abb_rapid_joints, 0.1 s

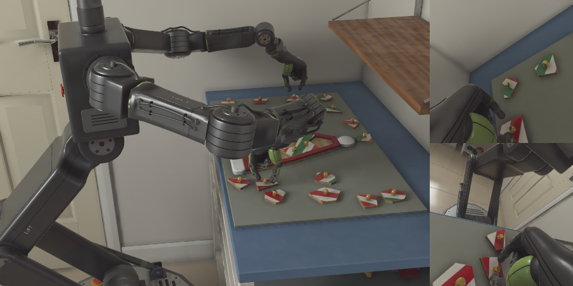R joints 80 52 -92 90 120 -89 -105, 396 -236 35, 0 0 -100, -77 64 0, 12, tips 15 28 124, 15 65 125, 7 43 74, -9 40 66, -21 39 59. L joints 68 34 -59 59 53 -61 22, 686 290 56, 0 -1 -100, -100 -1 0, 12, tips 15 -27 124, 15 -66 125, 6 -43 74, -10 -40 66, -21 -39 59. Torso joints 344. Base. Camera -10 -1425 757, 20 87 -44, 97 -25 -4
T_ROB_R: MoveAbsJ [80.0,52.1,-92.1,90.4,119.9,-88.6,-105.1], vmax, fine, tool0;
T_ROB_R: g_MoveTo 11.6;
T_ROB_R: Set_thumb [14.9,27.8,124.4];
T_ROB_R: Set_index [15.0,65.4,125.2];
T_ROB_R: Set_middle [6.5,43.4,74.0];
T_ROB_R: Set_ring [-9.5,40.0,66.0];
T_ROB_R: Set_little [-21.3,39.1,59.4];
T_ROB_L: MoveAbsJ [68.3,34.2,-58.8,58.9,52.8,-60.7,21.7], vmax, fine, tool0;
T_ROB_L: g_MoveTo 12.3;
T_ROB_L: Set_thumb [14.7,-27.4,124.4];
T_ROB_L: Set_index [14.9,-66.2,125.3];
T_ROB_L: Set_middle [6.5,-43.2,74.2];
T_ROB_L: Set_ring [-10.0,-40.1,65.8];
T_ROB_L: Set_little [-21.1,-39.1,59.4];
Set_torso [343.8];
Set_base [0.0,0.0,0.0];

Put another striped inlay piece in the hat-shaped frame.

T_ROB_R: MoveAbsJ [79.6,52.0,-92.2,90.4,119.6,-88.3,-105.2], vmax, fine, tool0;
T_ROB_R: g_MoveTo 11.9;
T_ROB_R: Set_thumb [14.8,27.6,124.4];
T_ROB_R: Set_index [14.8,65.8,125.2];
T_ROB_R: Set_middle [6.5,43.3,73.1];
T_ROB_R: Set_ring [-9.5,40.0,65.6];
T_ROB_R: Set_little [-21.2,39.2,59.5];
T_ROB_L: g_MoveTo 12.2;
T_ROB_L: Set_thumb [14.6,-27.6,124.4];
T_ROB_L: Set_index [14.9,-66.1,125.4];
T_ROB_L: Set_middle [6.4,-43.4,74.1];
T_ROB_L: Set_ring [-10.1,-40.2,65.6];
T_ROB_L: Set_little [-21.2,-39.5,59.1];
Set_base [-0.2,-0.2,0.0];
